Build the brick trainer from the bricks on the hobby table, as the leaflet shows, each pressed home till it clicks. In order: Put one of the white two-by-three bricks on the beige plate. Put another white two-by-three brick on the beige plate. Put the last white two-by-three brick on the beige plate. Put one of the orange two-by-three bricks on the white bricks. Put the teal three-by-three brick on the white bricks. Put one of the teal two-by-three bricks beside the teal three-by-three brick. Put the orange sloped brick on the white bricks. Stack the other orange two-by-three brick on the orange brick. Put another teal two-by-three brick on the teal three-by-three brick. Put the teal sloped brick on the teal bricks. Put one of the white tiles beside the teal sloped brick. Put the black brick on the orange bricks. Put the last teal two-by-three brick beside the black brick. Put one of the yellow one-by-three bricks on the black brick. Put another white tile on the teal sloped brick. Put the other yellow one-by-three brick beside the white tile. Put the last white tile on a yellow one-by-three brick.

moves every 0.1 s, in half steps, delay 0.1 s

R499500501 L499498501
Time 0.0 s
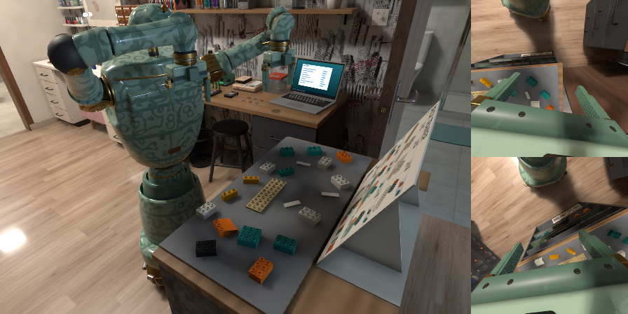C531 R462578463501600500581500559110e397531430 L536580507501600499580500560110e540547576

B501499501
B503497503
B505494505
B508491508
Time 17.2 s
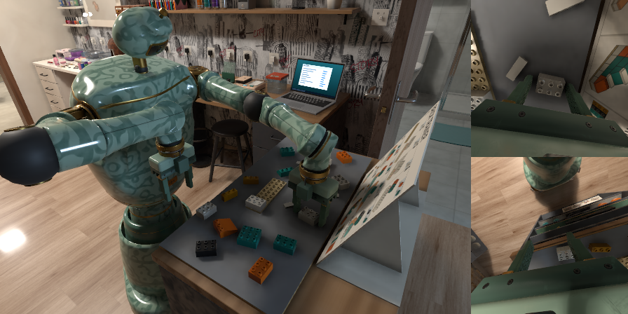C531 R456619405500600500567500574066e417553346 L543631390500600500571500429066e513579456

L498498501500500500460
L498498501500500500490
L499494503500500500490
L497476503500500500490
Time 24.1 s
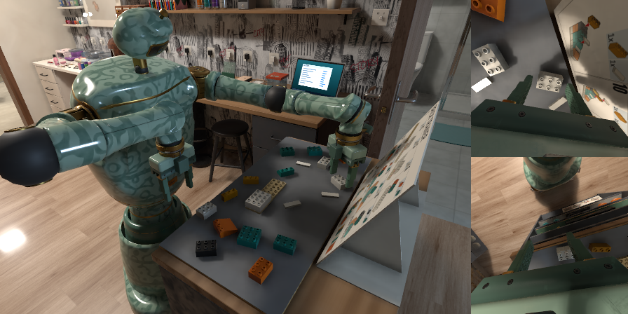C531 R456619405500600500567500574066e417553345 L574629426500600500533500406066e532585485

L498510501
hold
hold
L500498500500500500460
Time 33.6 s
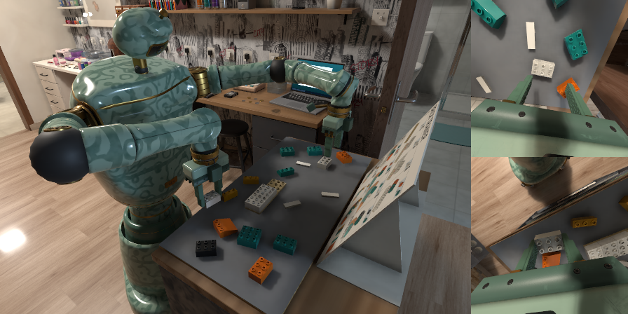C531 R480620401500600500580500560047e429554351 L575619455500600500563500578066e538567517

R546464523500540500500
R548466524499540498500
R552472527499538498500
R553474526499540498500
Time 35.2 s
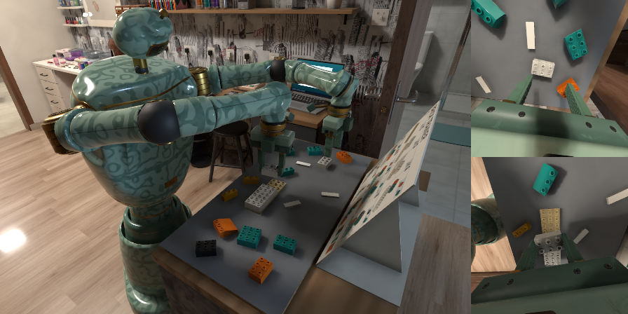C531 R522619422499600500587501451047e460559385 L575619455500600500563500578066e538568517

R509554505499520498500
R501534502
R498514501
hold
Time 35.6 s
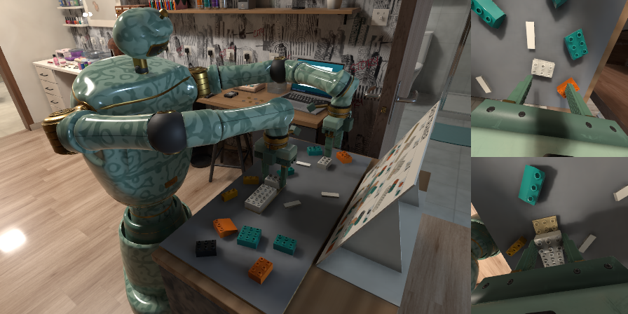C531 R524627423500600500582500443047e462565386 L575619455500600500563500578066e538568517

hold
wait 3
R495504498501502497500
R491510495503504497500
R490510493
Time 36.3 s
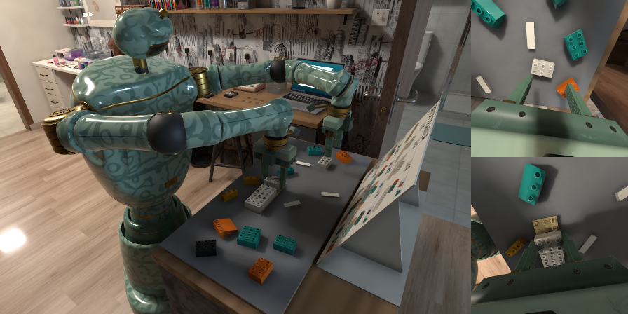C531 R523628422501600500582499442047e461565384 L575619455500600500563500578066e538568517

R493506494
R496502500
R496500502
R500500500
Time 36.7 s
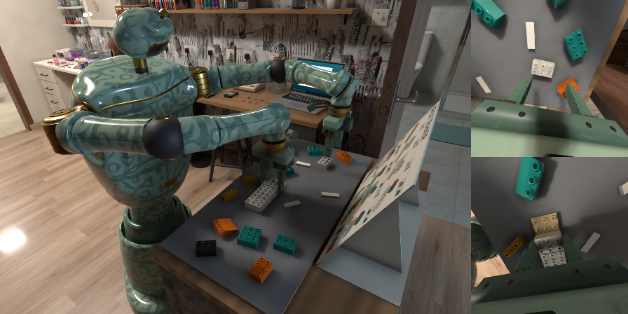C531 R522629422501600501581499442047e460566383 L575619455500600500563500578066e538568517

R504502498
R502512499
R498522501
R498524501
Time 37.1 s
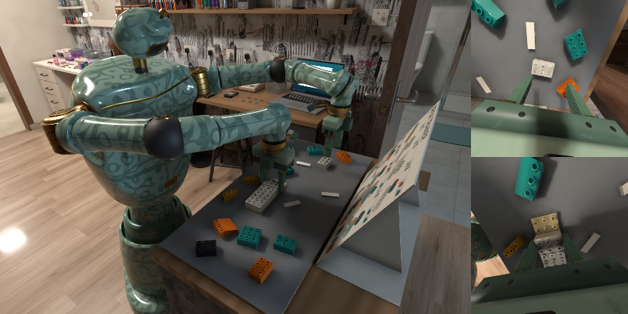C531 R522630422502600501581499442047e461567383 L575619455500600500563500578066e538567517

hold
hold
R498508501 L492498497
R500500500500500500514 L480498494
R500498500 L475504494
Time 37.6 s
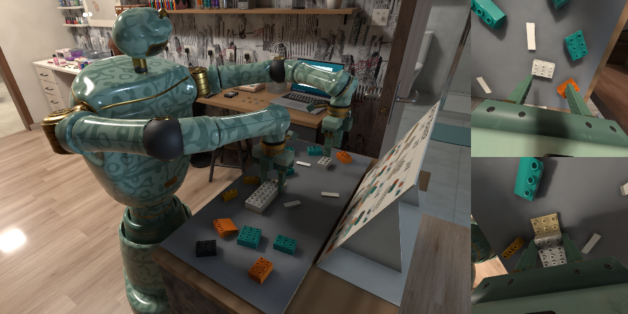C531 R522630422502600501581499442060e460567383 L573619455500600500563500578066e538567518

L476512495500498500500
L484516498
R498494501500502500500 L493512499
R499472498500508500500 L498506501
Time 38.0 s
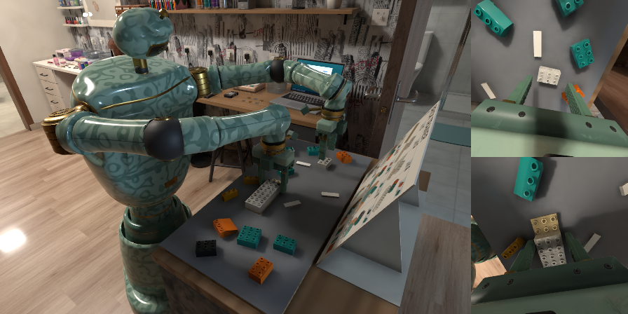C531 R523629422502600501581499442061e460566383 L570622454500600500562500579066e538568519

R498446495500516500500
R496428491500526500500 L498498501
R495422485500536500505
R494424472498540501500
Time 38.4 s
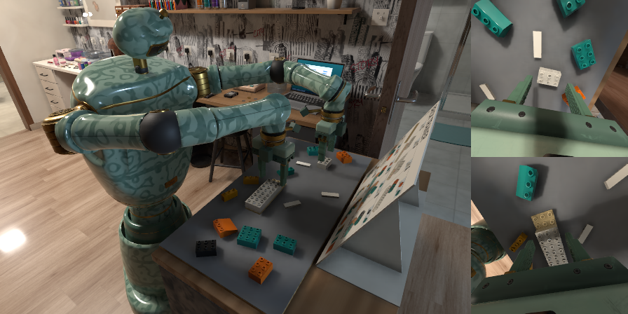C531 R522618420502600501572499431061e459559382 L570622454500600500562500578066e538568519

R492428462498542501500
R489438450500540500500
R487448438501540502500
R486462430501540502500
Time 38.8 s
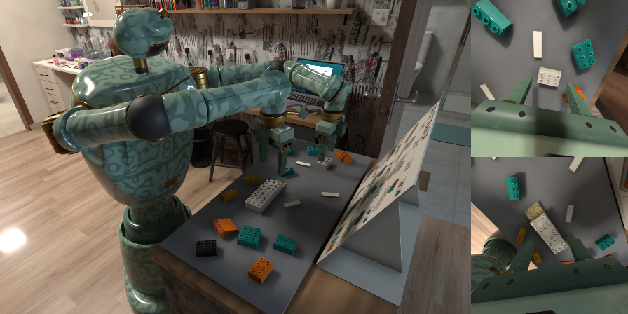C531 R520604412502600500549499413066e454551377 L570622454500600500562500578066e538568519

R484476426498540501500
R483488422498540501500
R482498420498540501500
R482506420501540502500
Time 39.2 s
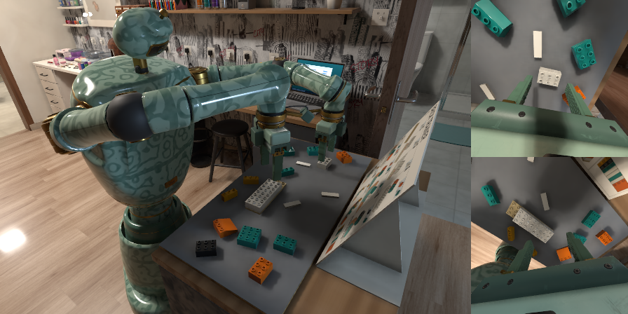C531 R517600396501600500521499402066e448550369 L570622454500600500562500578066e538568519

R483514422501540502500
R484520424500540500500e477524462
R484524426498540501500
R484528426498540501500
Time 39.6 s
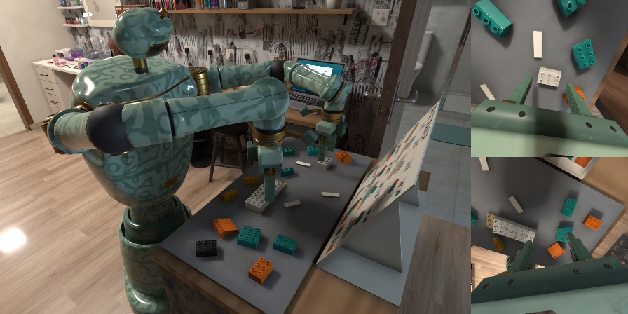C531 R514603379501600500492500400066e442554362 L570622454500600500562500578066e538568519

R483532429500540500500
R483536429500542500500
R484538430500540500500
R485542432498540501500
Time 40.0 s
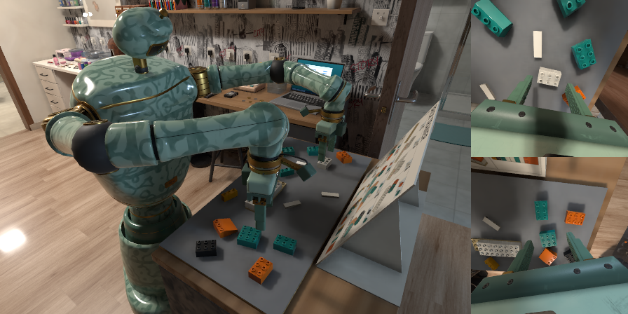C531 R511610364500600500463500407066e438559356 L570622454500600500562500578066e538568519

R487544436498538501500
R489546446500532500500
R490546458500522500500
R495530478500512500500
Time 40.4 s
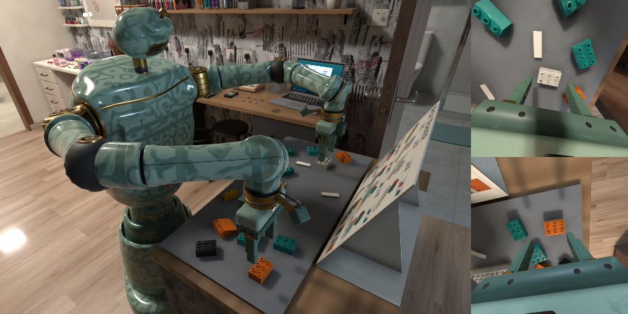C531 R508621351500600500440500420066e436565353 L570622454500600500562500578066e538568519

hold
R499498503
hold
L498502501
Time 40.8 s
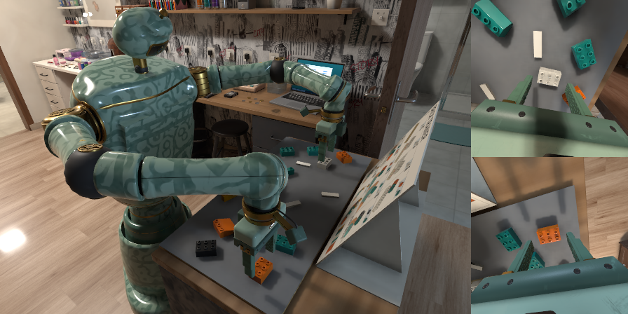C531 R508623350500600500438500421066e436566353 L570622454500600500562500578066e538568519

L497518499
L496532500
L496536502
L498530501
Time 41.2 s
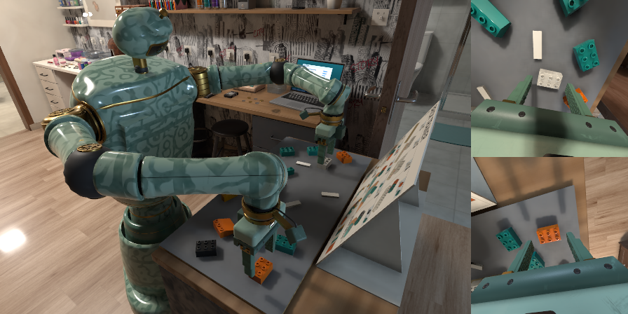C531 R508623350500600500438500421066e436566353 L569627454500600500562500578066e538571519

L498520501
L498510501499500498500
hold
hold
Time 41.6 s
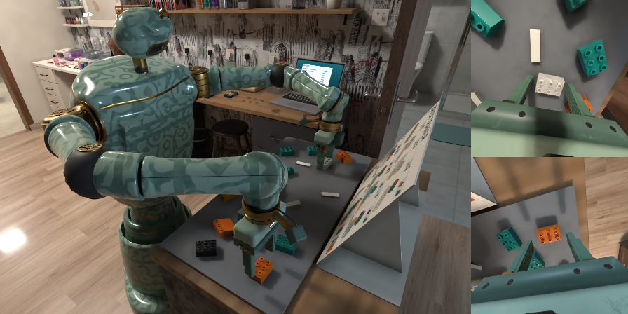C531 R508623350500600500438500421066e436566353 L569631454500600500562500579066e538573519

hold
L500498500500500500460
L500498500500500500460
L500498500500500500460
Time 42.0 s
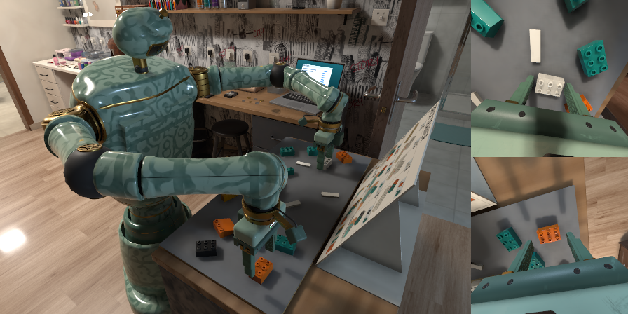C531 R508623350500600500438500421066e436566353 L570631454500600500562500579047e538573519

L498500501500500500490
L495490498500502500490
L487470495500506500490
L480460489500514500500
L474466485500526500500
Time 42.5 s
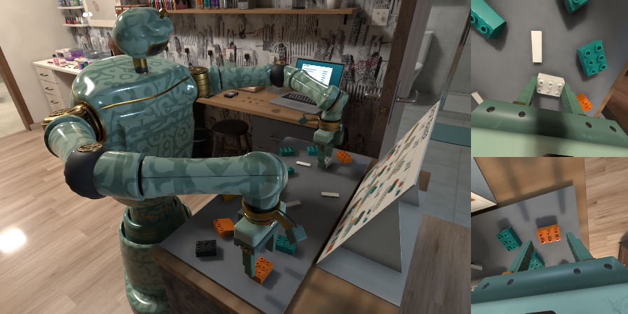C531 R508623350500600500438500421066e436566353 L567626453501600500566500575046e538570519

L468478483500536500500
L466484482500538500500
L465486481501538502500
L465488481501538502500
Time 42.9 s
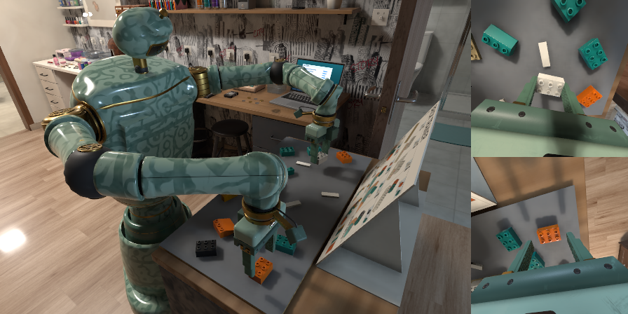C531 R508623350500600500438500421066e436566353 L562623449501600500581500558046e538569517

L465490481500538500500
L463492481500538500500
L463492481500538500500
L462494480500538500500
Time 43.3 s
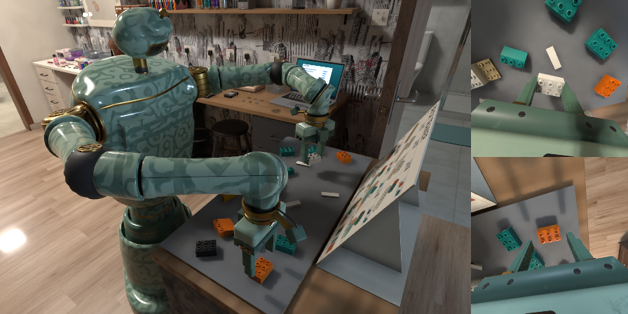C531 R508623350500600500438500421066e436566353 L554621445501600500594500534046e538569515

L462494480500540500500
L464496479501538502500
L465498481501538502500
L463498481500538500500
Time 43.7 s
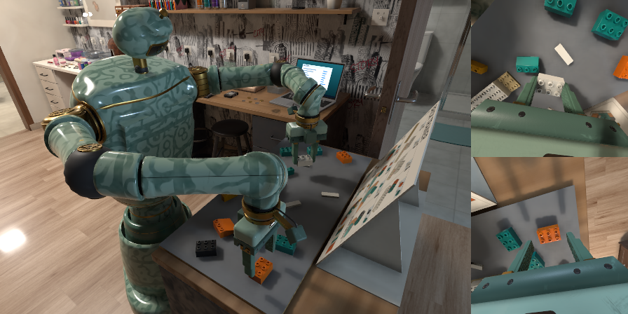C531 R508623350500600500438500421066e436566353 L547620441500600500600500506046e539570511

L463498481500538500500
L462500480500538500500
L464502479500538500500
L464502479498538501500e499518478
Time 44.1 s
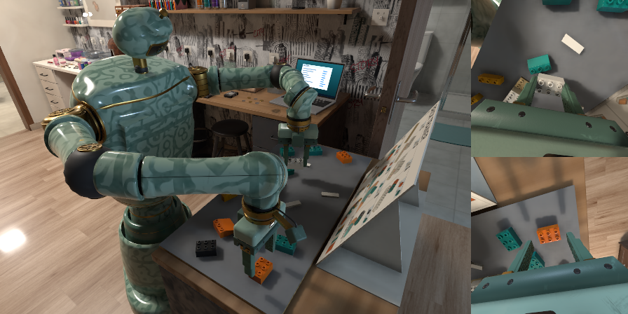C531 R508623350500600500438500421066e436566353 L540620436501600500598500478046e538571507

L463504481498538501500
L464506483500538500500
L465514481500536500500
L465524481500530500500
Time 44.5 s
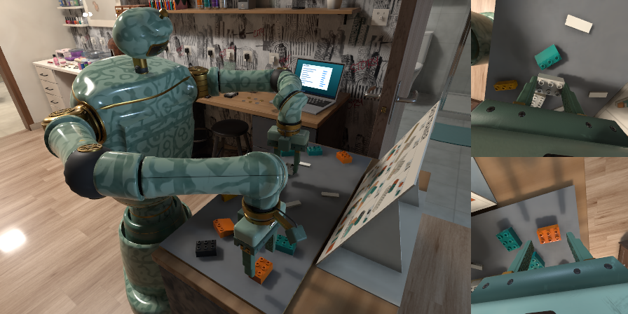C531 R508623350500600500438500421066e436566353 L532622432501600500586500450046e538575503

L472526486500520500500
L486518493
L496510500
hold
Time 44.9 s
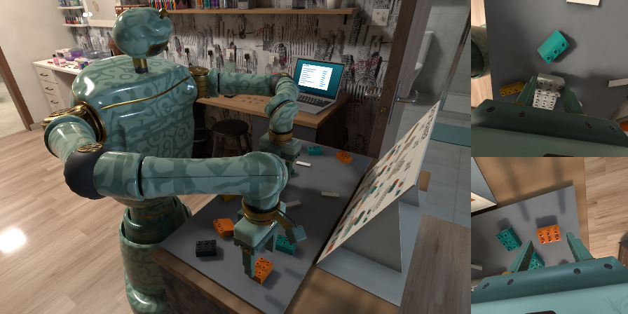C531 R508623350500600500438500421066e436566353 L528626430501600500581500442046e538578501

hold
hold
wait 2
L496504495
L492508493
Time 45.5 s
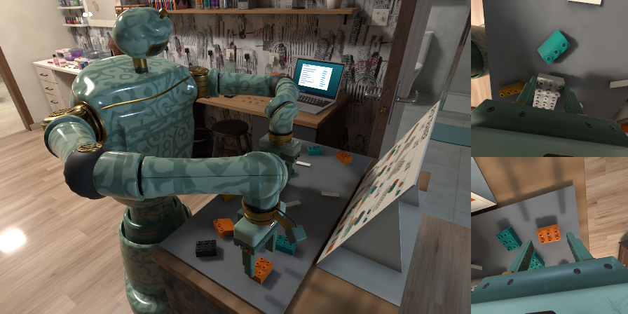C531 R508623350500600500438500421066e436566353 L528627429500600500582500442046e537579501

L492508493500498500500
L494504496
L495502498
L496500500
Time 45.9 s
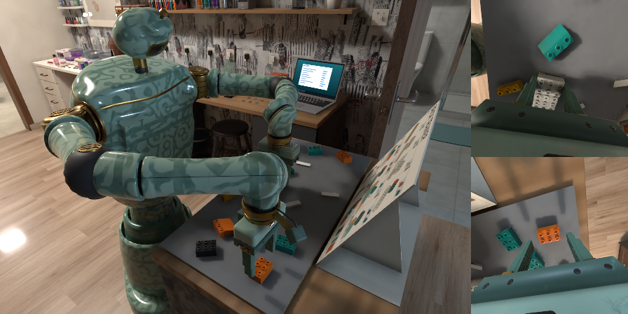C531 R508623350500600500438500421066e436566353 L527628428500600500582500443046e537579499

L500500500
L504502498
L503512501
L499522503
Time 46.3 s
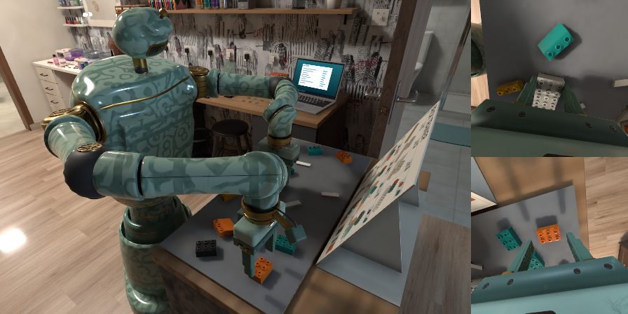C531 R508622350500600500438500421066e436566353 L527629428500600500582500443046e537580499

L499524503
hold
hold
R502518499 L499508503500500500500
R503534501 L500500500500500500515
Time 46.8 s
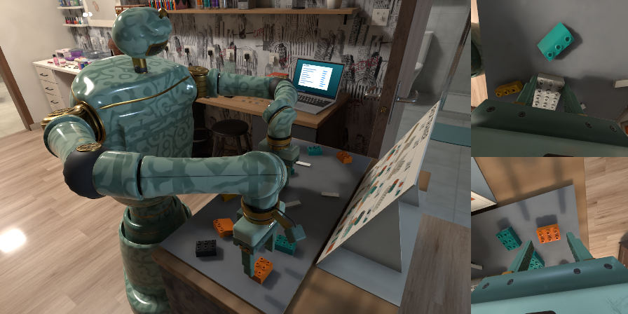C531 R508623350500600500438500421066e436566353 L527629428501600499582499443046e537580499

R503538501497498499500 L500498500
R501530502
R498518501500500500500
R497508499500500500460 L499494503
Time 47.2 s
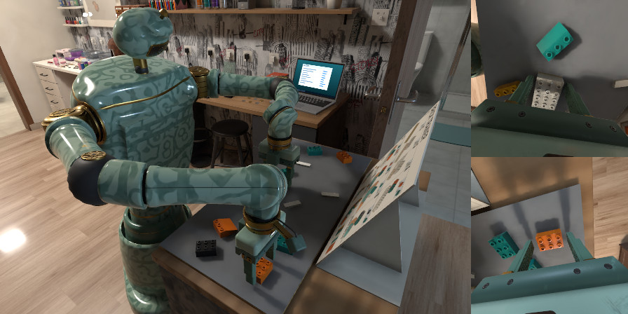C531 R508631350500600500439500421066e436570353 L527629428501600499582499443061e537580499

R500502500500500500460 L506478508500496500500
R498500501500500500460 L515460519500492500500
R498498501500500500490 L533450540500484500500
R499496503500500500490 L551454560500474500504
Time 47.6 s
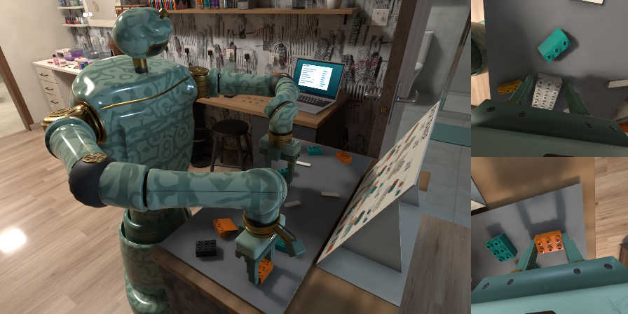C531 R508631350500600500439500421047e436570353 L529624431501600499584499446061e538575504

R501478506500504500490 L562464575500470500500
R499458512500510500500 L566474580502468499500
R498452521500522500500 L567484582503468501500
R498462529500532500500 L566490580501470502500
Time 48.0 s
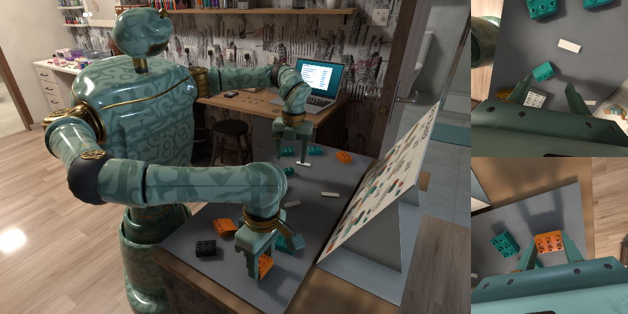C531 R508626351500600500435500424047e436567353 L542617446501600499594499466065e538571520

R501470537500538500500 L569496581500470500500
R500474539500538500500 L570500583502468499500
R499478542500538500500 L567508582502468499500
R498482545500538500500 L562516575500472500500
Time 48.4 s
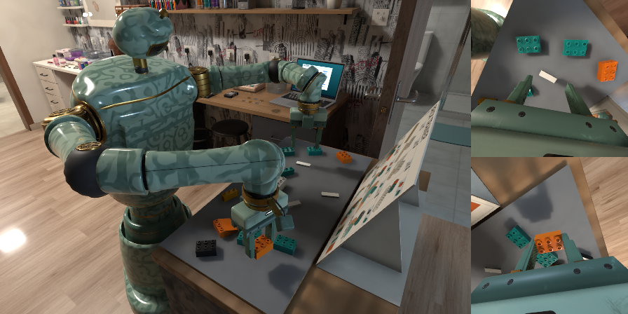C531 R508619360500600500415500447047e436564353 L559617465500600500600500491065e536571533

R499486547500538500500 L550526559500480500500
R499488547500538500500 L534528542502486499500
R498490545500538500500 L516518521
R497490547500538500500 L506508508
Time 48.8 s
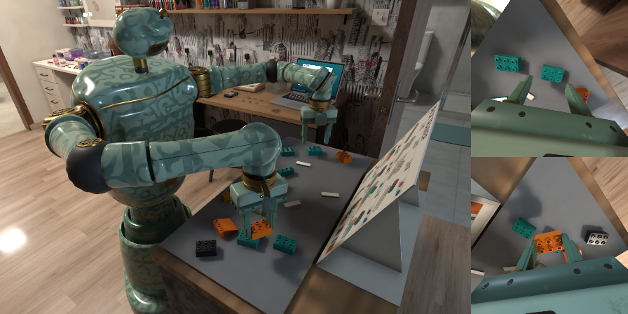C531 R508617369500600499404500473047e437564354 L566622475500600500600500502065e535574539

R499492547500536500500 L500500500
R500494548500538500500
R499496547500538500500
R499496547500538500500
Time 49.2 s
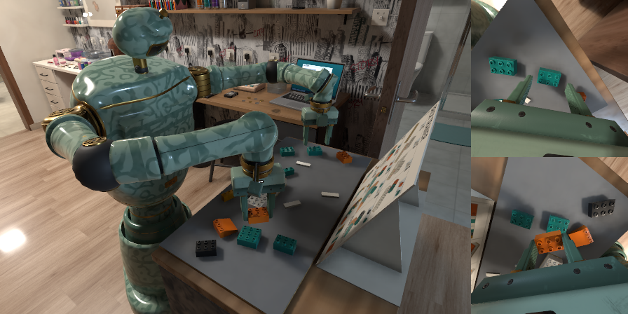C531 R508616378500600499400500496047e439564356 L567622475500600500600500502065e535574539

R500498548500538500500
R498500549502538499500
R497500547502538499500
R499502547500538500500
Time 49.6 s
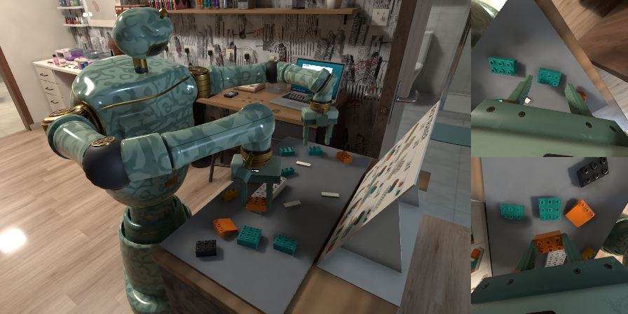C531 R508615388501600500403501524047e442566358 L567622475500600500600500502065e535574539

R499504547500538500500
R500510548501536502500
R498520545500532500500
R498526540500524500500
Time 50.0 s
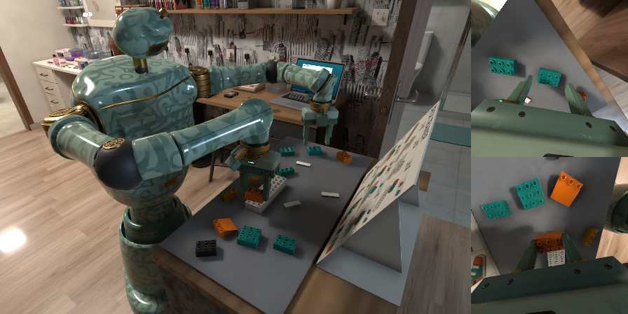C531 R508618399500600500414500551047e446569362 L567622474500600500600500502065e535574539

R500524524502514499500
R500516509
hold
hold
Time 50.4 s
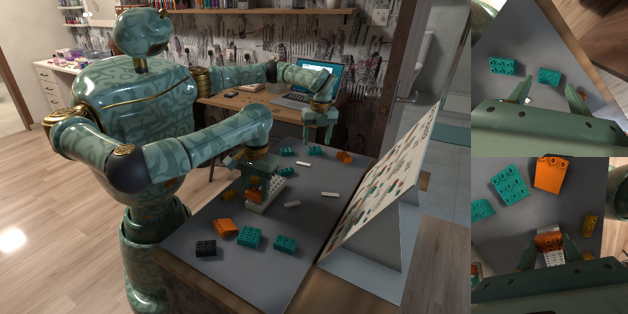C531 R508622402500600500417500556047e447572362 L567622474500600500600500501065e535574539

hold
hold
R498500501
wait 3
R500506500499502498500
R498512501499504498500
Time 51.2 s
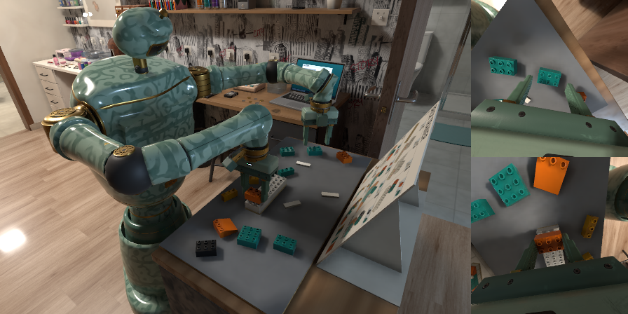C531 R508622402501600500418500557047e447573362 L567622474500600500600500502065e535574539

R498510501
R501506502
R498502501
R495502502
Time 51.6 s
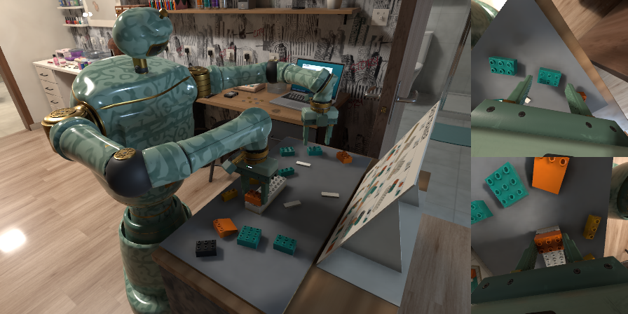C531 R508624402501600500418501558047e447574362 L567622474500600500600500502065e535574539

R495500498
R498500496
R501502497
R504504498
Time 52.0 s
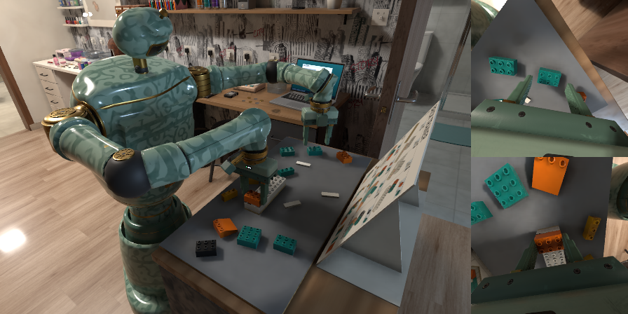C531 R508624402501600500418500558047e447574362 L566622475500600500600500502065e535574539

R503514501
R501524502
R501524502
hold
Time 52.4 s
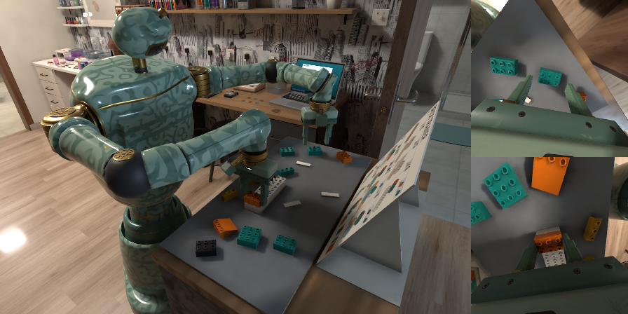C531 R508625402501600500418501558047e447574362 L566622475500600500600500501065e535574539

hold
R498508501
R498500501500500500514
R498498501
hold
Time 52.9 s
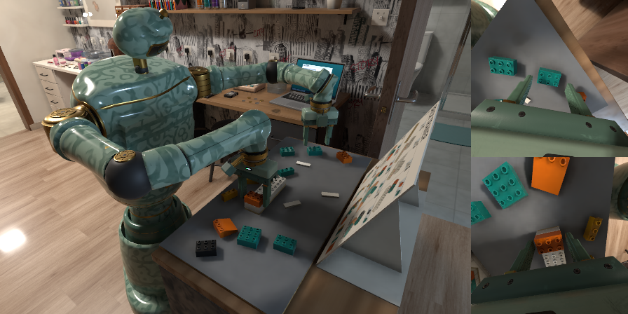C531 R508625402501600500418501558061e447574362 L567622474500600500600500502065e535574539

hold
R499496498
R498480490500498500500
R494464476500494500500
